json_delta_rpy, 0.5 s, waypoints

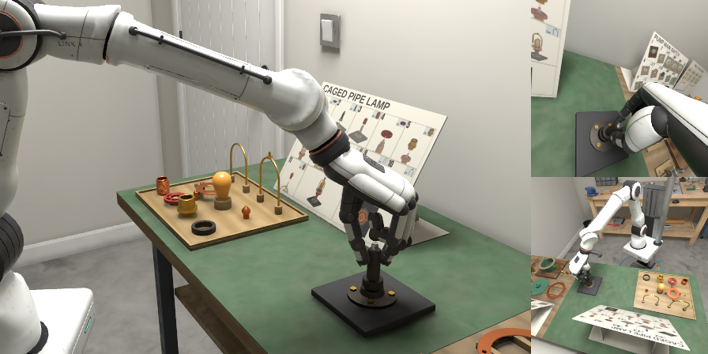R 701 -3 98, 0 1 -100, 98 -17 -1, 5, tips 19 47 177, 24 83 179, 9 63 99, -14 59 89, -31 58 80. Camera 477 -853 554, 5 94 -35, 100 -6 -1

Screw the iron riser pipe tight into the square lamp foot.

{"arm": {"position": {"x": -0.3, "y": 0.6, "z": 0.0}, "rotation": {"roll": 0.0, "pitch": 0.1, "yaw": 0.0}, "grip": 0.09, "thumb": {"thumb_x": -5.6, "thumb_y": -3.9, "thumb_z": -0.8}, "index": {"index_x": 5.2, "index_y": 4.0, "index_z": -0.7}, "middle": {"middle_x": 0.0, "middle_y": -0.1, "middle_z": 0.0}, "ring": {"ring_x": 0.0, "ring_y": 0.0, "ring_z": 0.2}, "little": {"little_x": 0.4, "little_y": 0.0, "little_z": 0.0}}}
